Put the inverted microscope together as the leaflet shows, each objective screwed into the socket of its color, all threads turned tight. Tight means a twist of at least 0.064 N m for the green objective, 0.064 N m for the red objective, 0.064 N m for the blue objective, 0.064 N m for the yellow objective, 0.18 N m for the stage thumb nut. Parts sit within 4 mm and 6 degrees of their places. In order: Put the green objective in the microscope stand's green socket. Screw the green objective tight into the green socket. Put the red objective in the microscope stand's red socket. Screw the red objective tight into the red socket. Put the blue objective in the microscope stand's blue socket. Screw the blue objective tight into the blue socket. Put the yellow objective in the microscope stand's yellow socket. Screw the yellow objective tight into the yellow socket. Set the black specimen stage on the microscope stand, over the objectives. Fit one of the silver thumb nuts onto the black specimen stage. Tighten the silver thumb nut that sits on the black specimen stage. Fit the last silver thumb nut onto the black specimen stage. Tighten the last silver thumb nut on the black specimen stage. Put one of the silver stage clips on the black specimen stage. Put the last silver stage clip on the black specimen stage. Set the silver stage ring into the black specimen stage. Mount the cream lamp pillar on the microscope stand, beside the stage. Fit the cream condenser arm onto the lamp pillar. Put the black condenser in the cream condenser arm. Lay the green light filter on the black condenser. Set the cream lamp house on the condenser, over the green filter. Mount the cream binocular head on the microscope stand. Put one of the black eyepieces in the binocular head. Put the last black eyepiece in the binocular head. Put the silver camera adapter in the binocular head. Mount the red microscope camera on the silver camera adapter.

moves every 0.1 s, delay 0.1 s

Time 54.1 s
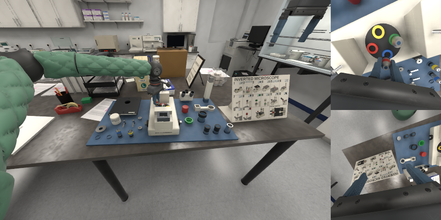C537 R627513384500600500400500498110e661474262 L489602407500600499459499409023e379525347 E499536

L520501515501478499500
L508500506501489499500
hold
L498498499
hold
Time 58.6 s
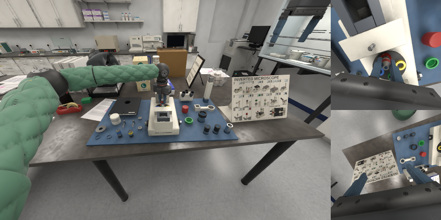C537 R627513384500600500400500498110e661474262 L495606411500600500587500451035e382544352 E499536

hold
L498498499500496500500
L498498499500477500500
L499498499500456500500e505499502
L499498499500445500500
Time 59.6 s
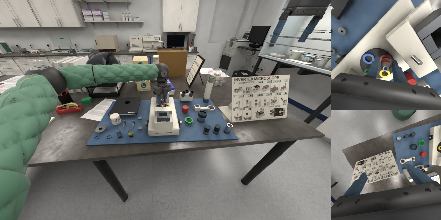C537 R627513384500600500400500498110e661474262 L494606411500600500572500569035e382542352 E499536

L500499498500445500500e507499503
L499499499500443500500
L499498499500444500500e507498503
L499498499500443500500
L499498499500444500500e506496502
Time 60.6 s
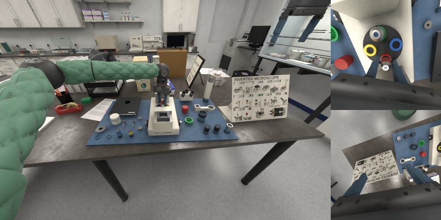C537 R627513384500600500400500498110e661474262 L494606411500600500402500518035e384534351 E499536

L499498499500445500500e507495502
L499499498500445500500
L499498499500443500500e507495502
L499498499500443500500
L499498499500444500500e508493502
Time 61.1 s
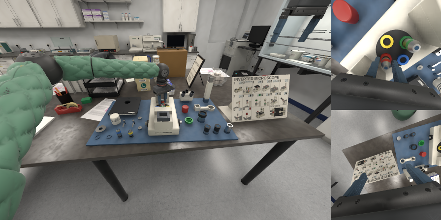C537 R627513384500600500400500498110e661474262 L494606411500600500434500425035e385529351 E499536

L499499498500448500500
L500498499501467500500
L499499499
hold
L499498499500500499465
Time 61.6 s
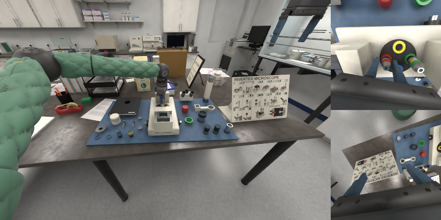C537 R627513384500600500400500498110e661474262 L494606411500600500479500402035e385527351 E499536

hold
L499499498500500500500
hold
L499499499
hold
L499499499500504500500
L499499499500523500500
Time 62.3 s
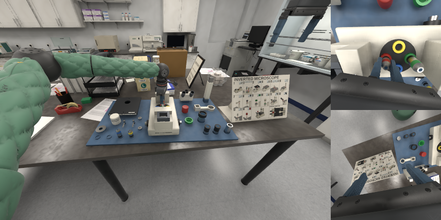C537 R627513384500600500400500498110e661474262 L495606411500600500479500402023e385527350 E499536

L499499499500544500500e504510504
L499499499500555500500
L499499499501557500500e503513504
L499499499500557500500
L499499499500556500500e504512504
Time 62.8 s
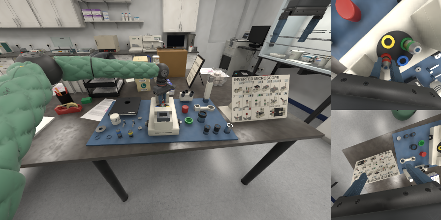C537 R627513384500600500400500498110e661474262 L494606411500600500418500443023e384531351 E499536

L499499499501555500500
L499499499500555500500e505510504
L499499499500555500500
L499499499500556500500e505511504
L498499499500557500500
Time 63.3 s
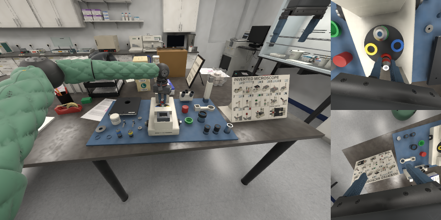C537 R627513384500600500400500498110e661474262 L495606411500600500414500551023e383536351 E499536

L498499499500556499500e503511503
L498499499500555500500
L498499499500557500500e504509503
L498499499500556500500
L498499499500556500500e504509503
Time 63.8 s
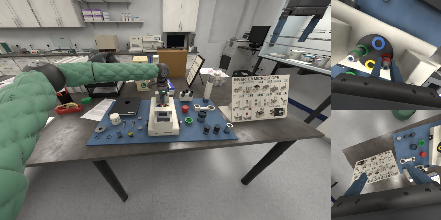C537 R627513384500600500400500498110e661474262 L494606411500600500490500600023e383538352 E499536

L498499499500556500500
L498499499500557500500e504510503
L498499499500556500500e505508503
L498499500500555500500
L498499500500557500500e505508503
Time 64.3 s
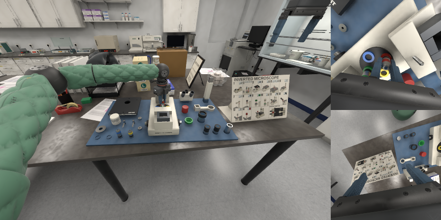C537 R626513384500600500400500498110e661474262 L494606411500600500581500559023e382541352 E499536

L498499500500557500500
L499499500500556500500e505507503
L499498500500553500500
L499498500500533500500
hold
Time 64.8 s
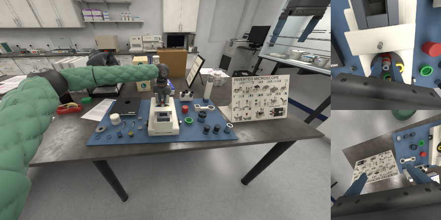C537 R626513384500600500400500498110e661474262 L495607411500600500592500461023e382544352 E499536

L499498500500502500500
hold
hold
L499498500500500500512
hold
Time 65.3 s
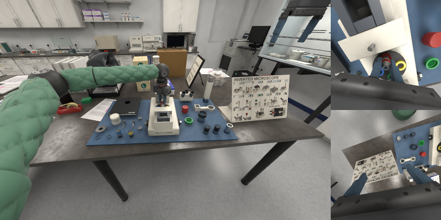C537 R627513384500600500400500498110e661474262 L495607411500600500587500451023e382545352 E499536

hold
hold
L499499498500495500500
L499498498500476500500e505499502
L499498498500456500500
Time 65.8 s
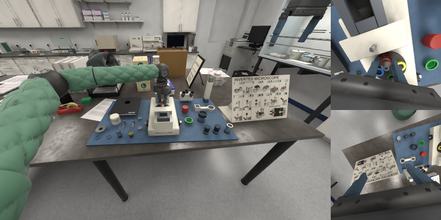C537 R627513384500600500400500498110e661474262 L494607411500600500593500463035e382544352 E499536

L499498499500445500500e505499502
L499499499500445500500
L499498499500444500500e505498502
L499499499500443500500
L499498499500443500500e506495502
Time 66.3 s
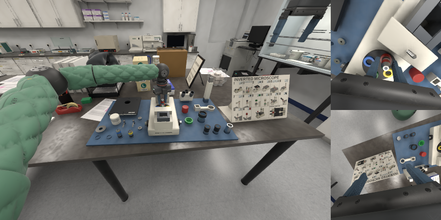C537 R627513384500600500400500498110e661474262 L494607411500600500585500552035e382543352 E499536

L499498498500444500500
L499498499500444500500
L499499499500444500500e507499503
L499499499500444500500
L499498499500444500500e506496502
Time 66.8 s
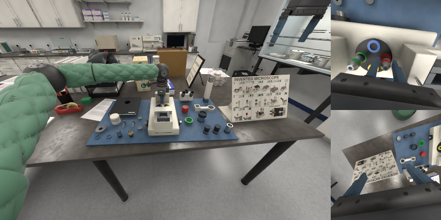C537 R627513384500600500400500498110e661474262 L494606411500600500497500600035e383539352 E499536

L499499499500444500500
L499498499500444500500e508496503
L499499498500443500500
L499498499500445500500e506496502
L499498499500444500500
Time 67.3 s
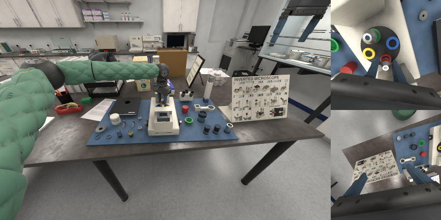C537 R627513384500600500400500498110e661474262 L494607411500600500412500548035e383536351 E499536

L499498499500444500500e506497502
L499499498500444500500
L499498499500444500500e507495502
L499498499500444500500
L500498499501444500500e508494502
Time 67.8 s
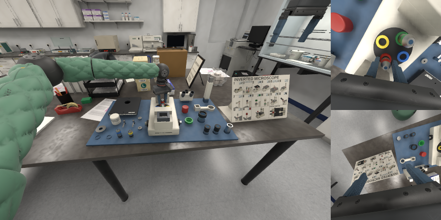C537 R627513384500600500400500498110e661474262 L494606411500600500420500440035e384531351 E499536

L499499498500444500500
L499498499500447500500e508494502
L499498499500468499500
L500498499501487500500
hold
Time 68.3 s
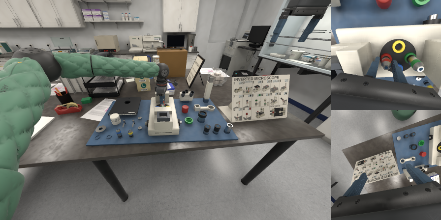C537 R627513384500600500400500498110e661474262 L494606411500600500478500402035e385527350 E499536

L499498499500500500465
hold
hold
L499499499
L499499499500504500500
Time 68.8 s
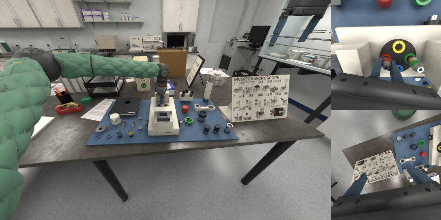C537 R627513384500600500400500498110e661474262 L494606411500600500479500402023e385527351 E499536

L499499499500523500500
L499499499500544500500e503512504
L499499499500555500500
L499499499500557500500e503513504
L499499499500557499500
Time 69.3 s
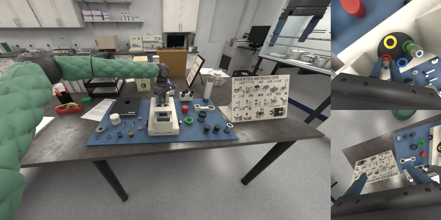C537 R627513384500600500400500498110e661474262 L494606411500600500425500434023e384530351 E499536

L499499499500557500500e504512504
L499499499500556500500
L499499499500557499500e505510504
L499499499500556500500
L499499499500556500500
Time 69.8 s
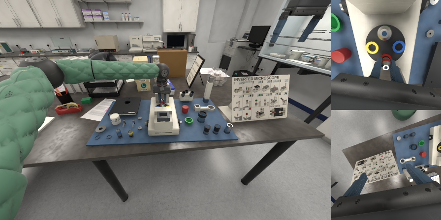C537 R627513384500600500400500498110e661474262 L495606411500600500410500543023e383535351 E499536

L498499499500555500500e503511503
L498499499500557500500
L498499499500557500500e504508503
L498499499500557500500
L498499499500556500500
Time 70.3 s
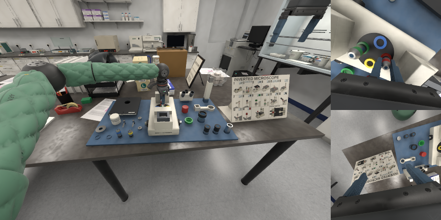C537 R627513384500600500400500498110e661474262 L495606411500600500491500600023e383539352 E499536

L498499499500556500500e504510503
L498499499500557500500
L498499499500556500500e505507503
L498499499500557500500
L498499500500556500500e505507503
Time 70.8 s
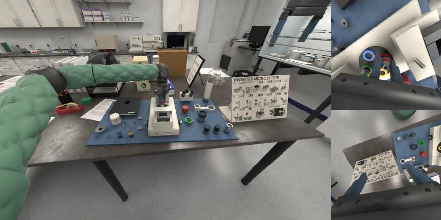C537 R627513384500600500400500498110e661474262 L495606411500600500575500566023e382541352 E499536

L498499500500556500500
L498499500500555500500e505508503
L498498500500556500500
L499498500500552500500e506505503
L499498500500533500500
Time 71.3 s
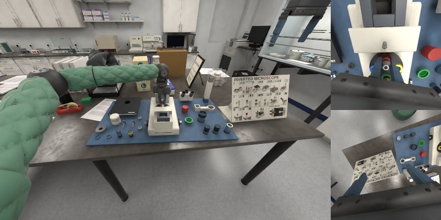C537 R627513384500600500400500498110e661474262 L494606411500600500592500461023e382544352 E499536

hold
hold
hold
L499498500500500500512
hold
hold
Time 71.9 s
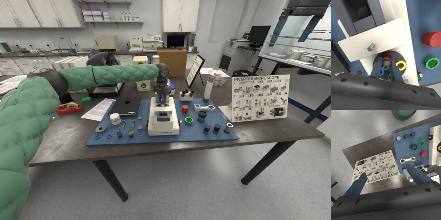C537 R627513384500600500400500498110e661474262 L495606411500600500587500450023e382544352 E499536

hold
L499499498
hold
L499498499500488500500
L499498499500468500500
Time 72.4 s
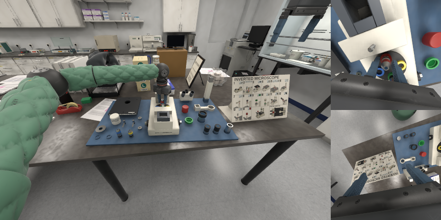C537 R627513384500600500400500498110e661474262 L494606411500600500590500457035e382544352 E499536

L499499499500453500500e505499502
L499499499500448500500
L499498499500447500500
L499498498500448500500e507498503
L499498499500448500500
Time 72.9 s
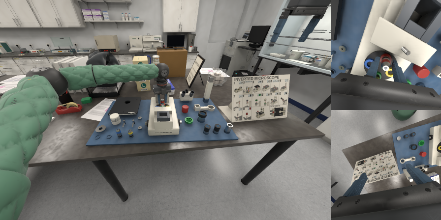C537 R627513384500600500400500498110e661474262 L494606411500600500593500536035e382543352 E499536

L499498499501448500500
L499499499500448500500e507498503
L499498499500448500500
L499498499500449500500
L499499498500449500500e507499503
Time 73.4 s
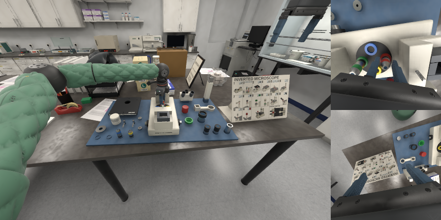C537 R627513384500600500400500498110e661474262 L494606411500600500523500597035e383540352 E499536

L499499499500448500500
L499498499500448500500e506496502
L499499499500447500500
L499498499500448500500e506497502
L499499498500449500500
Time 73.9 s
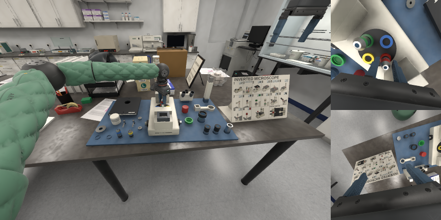C537 R627513384500600500400500498110e661474262 L494606411500600500426500567035e383536351 E499536

L499498499500449500500e505499502
L499498499500448500500e506497502
L499498499500447500500
L499498498500449500500e506497502
L499499499500448500500
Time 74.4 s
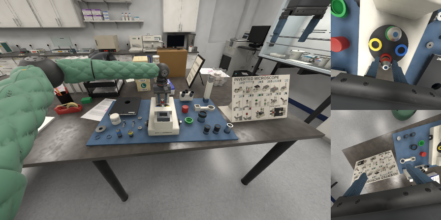C537 R627513384500600500400500498110e661474262 L494606411500600500402500478035e384533351 E499536

L499498499500448500500e507495502
L499499499501448500500
L500497499501460500500
L499499498500480499500
hold
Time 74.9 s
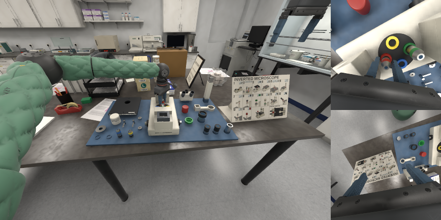C537 R627513384500600500400500498110e661474262 L495606411500600500442500418035e385530351 E499536

hold
L499499499500500500465
hold
hold
hold
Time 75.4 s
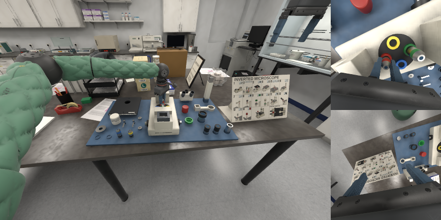C537 R627513384500600500400500498110e661474262 L494606411500600500444500417023e384530351 E499536

L499498499500512500500e508502504
L499498499500532500500
L499498499500546500500
L499498499500552500500e504512504
L499498498500552500500
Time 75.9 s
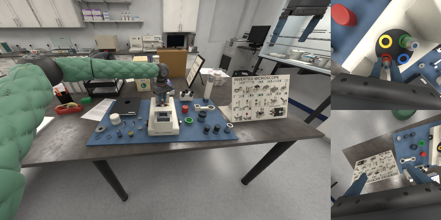C537 R627513384500600500400500498110e661474262 L494606411500600500407500463023e384532351 E499536

L499498498501552500500e505510504
L499498498500552500500
L499498498500551500500e505510504
L499498498500552500500
L498498498500553500500e505510504
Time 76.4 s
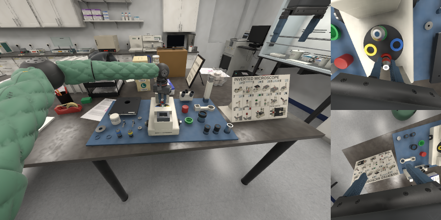C537 R627513384500600500400500498110e661474261 L495606411500600500412500547023e383535351 E499536

L498498498500552500500
L498498499500551500500e504509503
L498498499500551500500
L498498499500551500500e505507503
L498498499500551500500
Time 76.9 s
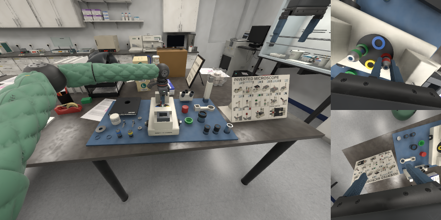C537 R626513384500600500400500498110e661474262 L495607411500600500488500599023e383539352 E499536

L498498499500552500500e505507503
L498498499500551500500
L498498500500552500500e505507503
L498498500500552500500
L498498500500552500500
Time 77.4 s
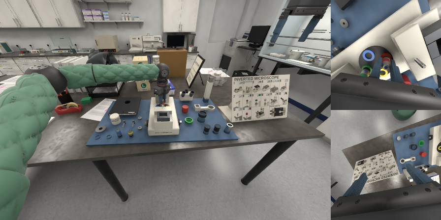C537 R627513384500600500400500498110e661474262 L495606411500600500575500567023e383541352 E499536

L498498500500553500500e505507503
L498498500500551500500
L499498500500552500500e505507503
L499498499500553500500
L498498499500541500500e506504503
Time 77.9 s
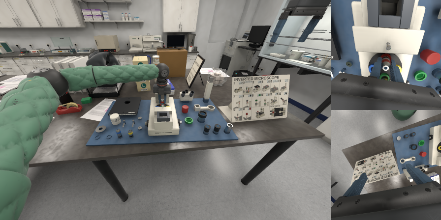C537 R627513384500600500400500498110e661474262 L495607411500600500598500478024e382544352 E499536

L498498498500522500500
hold
hold
hold
L498498499500501500512
hold
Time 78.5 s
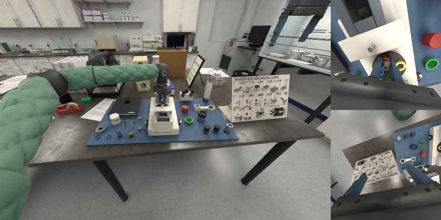C537 R627513384500600500400500498110e661474262 L494606411500600500588500452023e382544352 E499536

hold
hold
hold
hold
L500499499500488500500
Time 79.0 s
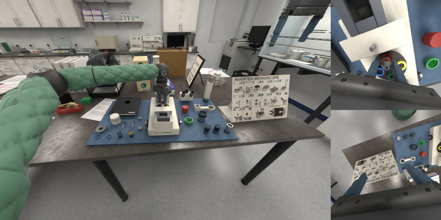C537 R627513384500600500400500498110e661474262 L494606411500600500587500451035e382544352 E499536

L500499499500467500500
L499498498500453500500e505499502
L499498498500447500500
L499498499500446500500
L499499499500447500500e507498503
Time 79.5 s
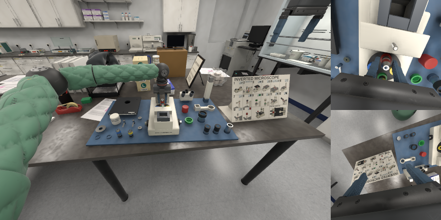C537 R627513384500600500400500498110e661474262 L494606411500600500600500509035e382543352 E499536

L499499499500447500500
L499498499500447500500
L499499499500458500500e507499503
L499498499500480500500
hold
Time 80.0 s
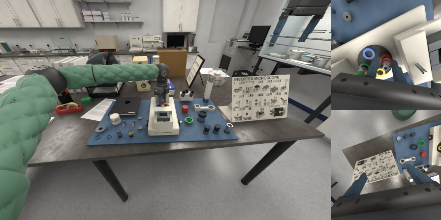C537 R627513384500600500400500498110e661474262 L495606411500600500550500587035e383540352 E499536

hold
L499498499501501500465
hold
L499499499500500500500
hold
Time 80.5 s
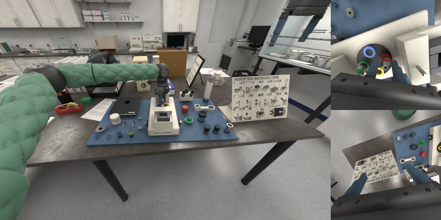C537 R627513384500600500400500498110e661474262 L495606411500600500549500587025e383540352 E499536

L499499499
hold
L499499499500512500500
L499499499500532500500
L499499499500548500500e504510503
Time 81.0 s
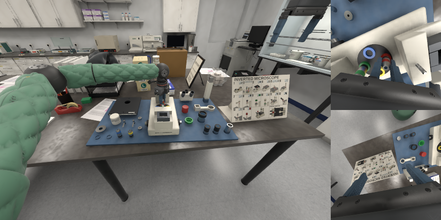C537 R627513384500600500400500498110e661474262 L495606411500600500559500581023e383540352 E499536

L499499499500554500500
L499499499500553500500e505507503
L499499499500554500500
L499498498500554500500e506505503
L499498498500555500500
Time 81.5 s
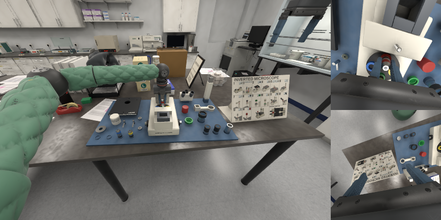C537 R627513384500600500400500498110e661474262 L494606411500600500599500487024e382543352 E499536

L499498499500542500500
L499499499500522500500
hold
hold
L498499499500501500512
hold
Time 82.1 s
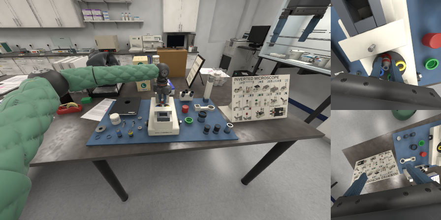C537 R627513384500600500400500498110e661474262 L495606411500600500588500452023e382545352 E499536

hold
hold
L499497498
L500494498
L500490499
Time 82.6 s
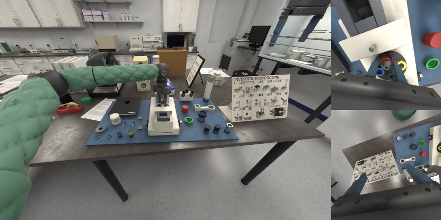C537 R627513384500600500400500498110e661474262 L494606411500600500587500451035e382545352 E499536

L499483499e506492502
L497478497500497500507
L491477491500490499500
L483481484500482499500
L472490475500470500500
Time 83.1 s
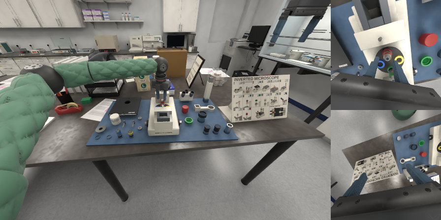C537 R627513384500600500400500498110e661474262 L492597409500600500592500460042e380540351 E499536

L463500467500460500500e468497482
L457507462500452500500e460498476
L456509460500449500500e460501474
L456511459499450500500e460505472
L455512458499448500500e459507469
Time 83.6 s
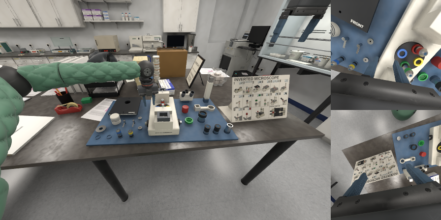C537 R627513384500600500400500498110e662474262 L470600389500600501588499547042e355538335 E499536

L456511460499449500500e460507467
L454511458499448500500e460506463
L455511458499448500500e463507462
L456510459500449500500e463508459
L458510462500452500500e468508460
